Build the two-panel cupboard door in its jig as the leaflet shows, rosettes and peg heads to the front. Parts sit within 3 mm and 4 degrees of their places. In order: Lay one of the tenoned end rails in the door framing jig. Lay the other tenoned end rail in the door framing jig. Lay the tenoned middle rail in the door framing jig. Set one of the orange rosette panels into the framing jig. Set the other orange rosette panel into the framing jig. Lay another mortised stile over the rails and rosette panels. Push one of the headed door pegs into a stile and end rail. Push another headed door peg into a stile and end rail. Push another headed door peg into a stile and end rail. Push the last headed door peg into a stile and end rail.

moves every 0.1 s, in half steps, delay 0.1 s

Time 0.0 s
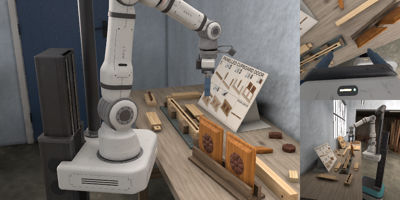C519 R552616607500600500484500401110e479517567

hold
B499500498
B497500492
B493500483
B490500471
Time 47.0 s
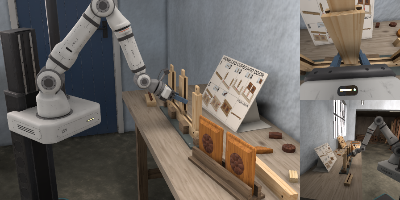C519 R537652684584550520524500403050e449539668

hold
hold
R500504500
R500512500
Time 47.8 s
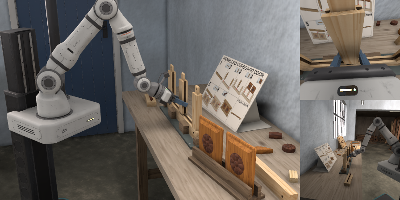C519 R537656684584550520524500403050e452541669

hold
R500506500
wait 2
R500506500500500500516
hold
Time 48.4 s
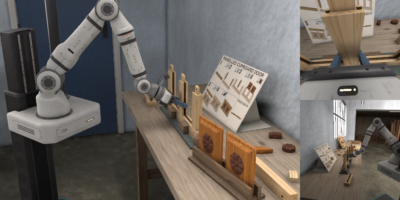C519 R537658684584549521523500403050e454543669

hold
hold
hold
hold
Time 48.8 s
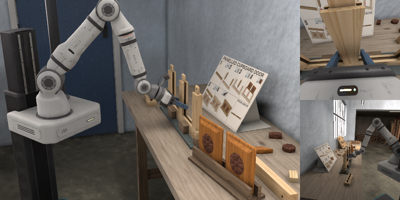C519 R537658684584549521523500403066e454543669

hold
hold
hold
hold
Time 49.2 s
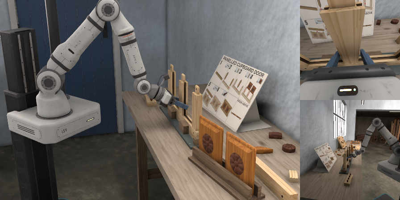C519 R537658684584549521524500403066e454543669

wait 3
R480496495
R461490491
R451474489
R454454491502500501500
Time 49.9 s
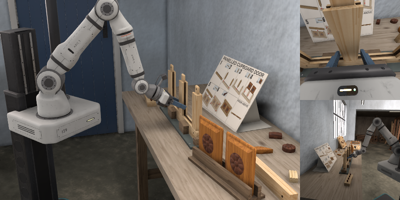C519 R535658683584550521524500403066e452542668

R468428495503498502500
R485406498
R497394498
R500390500
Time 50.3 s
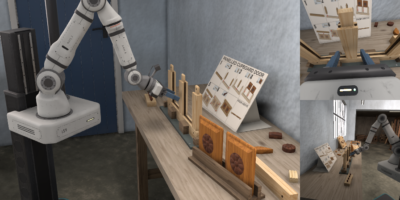C519 R527644682584550522524502403066e438531666

R502388501
R502392501
R502408501498500499500
R501428498497502498500
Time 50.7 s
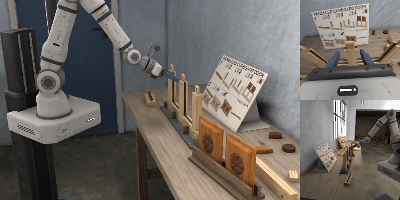C519 R527622682584550522524502403066e418522665

R501458498
R500484500
hold
hold
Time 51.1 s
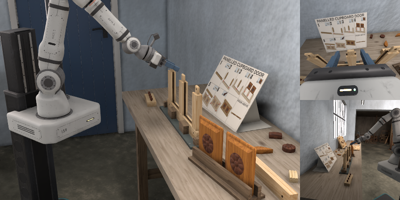C519 R526612681584550520523500403066e409519665

B500500501
B504500508
B512500521
R503502499 B521501539
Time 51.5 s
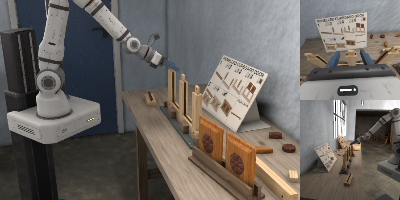C519 R527612681585549520523500403066e410519664

B530501558
R500500504 B537502575
B542503589
B546504599
